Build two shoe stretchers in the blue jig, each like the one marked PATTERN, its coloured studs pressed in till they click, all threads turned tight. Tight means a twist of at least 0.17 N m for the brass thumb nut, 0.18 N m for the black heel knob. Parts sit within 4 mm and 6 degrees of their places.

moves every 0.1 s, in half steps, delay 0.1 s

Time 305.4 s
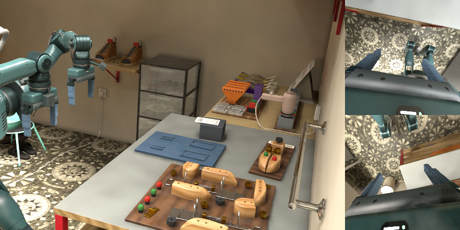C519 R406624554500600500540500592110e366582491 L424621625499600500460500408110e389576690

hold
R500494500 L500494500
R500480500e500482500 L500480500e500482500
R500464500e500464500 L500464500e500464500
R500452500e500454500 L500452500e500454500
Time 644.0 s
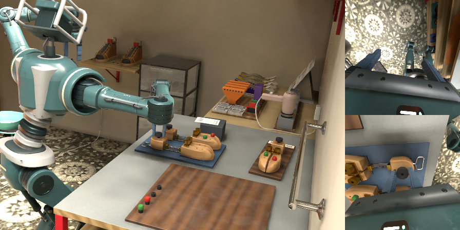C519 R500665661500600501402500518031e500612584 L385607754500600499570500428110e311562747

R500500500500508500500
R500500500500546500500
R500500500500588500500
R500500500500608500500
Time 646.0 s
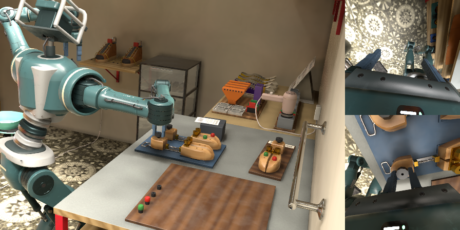C519 R499665660499600500590501456031e500612585 L385607754500600499570500428110e311562747

R501500502501612497500
R501500502502612499500
R501500502502612499500
R500500500500612500500e501496502
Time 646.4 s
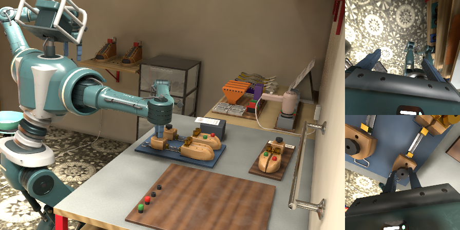C519 R499665660500600501529501404031e500612584 L385607754500600499570500428110e311562747

R500500500500612500500
R500500500502612499500
R500500500502614499500
R500500500500614500500
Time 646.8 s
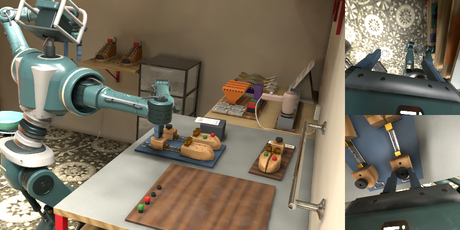C519 R499665660500600501449501414031e500612585 L385607754500600499570500428110e311562747

R500500500500604500500
R500500500500566500500
hold
hold
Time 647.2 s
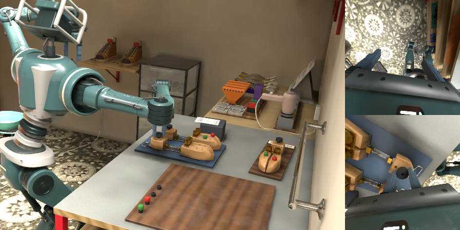C519 R499665661500600501406500467031e500613585 L385607754500600499570500428110e311562747

hold
R500500500500452500510e501492497
R500500500500402500506
R500500500500382500500
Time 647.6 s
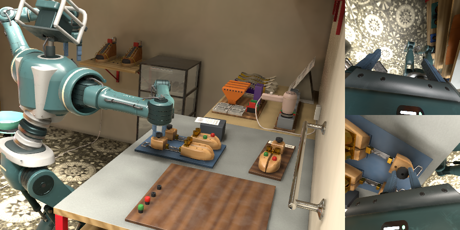C519 R499665661500600501410500456032e500612585 L385607754500600499570500428110e311562747

R500500500500378500500
R500500500500378500500
R500500500500380500500
R500500500500380500500e501494497
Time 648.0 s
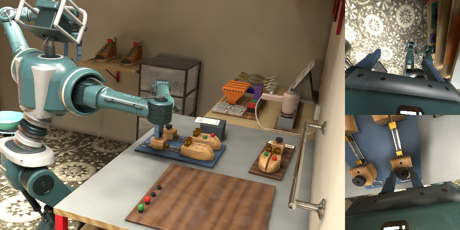C519 R499665660500600501477500403037e500612585 L385607754500600499570500428110e311562747

R500500500500378500500
R500498500500380500500
R500500500500378500500
R500500500500378500500
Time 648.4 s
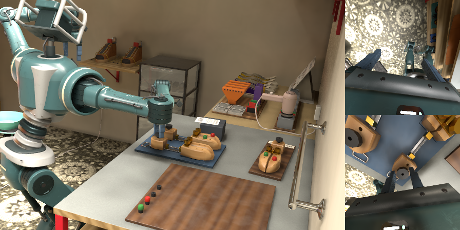C519 R499665660500600500560501420037e500612585 L385607754500600499570500428110e311562747

R500500500500378500500
R500500500500380500500
R500500500500380500500e501494497
R500500500500378500500
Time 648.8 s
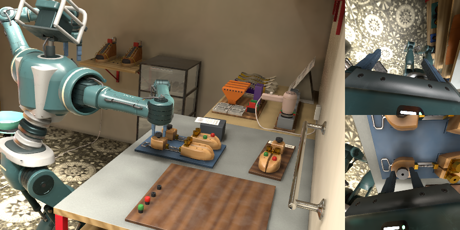C519 R499665661500600501600500496037e500612585 L385607754500600499570500428110e311562747

R500500500500380500500
R500500500500380500500
R500500500500378500500
R500500500500378500500
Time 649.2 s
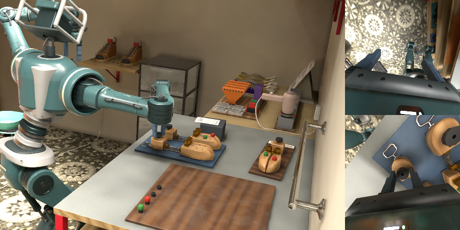C519 R499665661500600501566499575037e500612584 L385607754500600499570500428110e311562747

R500500500499380498500e501494502
R502500499499380498500
R500500500498378501500
R500500500498380501500
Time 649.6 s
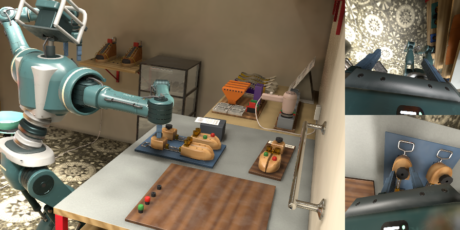C519 R499665660501600501482499598037e500611584 L385607754500600499570500428110e311562747

R500500500500378500500
R500500500500380500500
R500500500500390500500
R500500500499430498500
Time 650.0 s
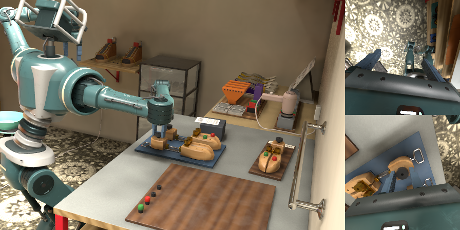C519 R499665660500600501413499548037e500612584 L385607754500600499570500428110e311562747

R500500500499474498500
hold
hold
R500500500500500500488
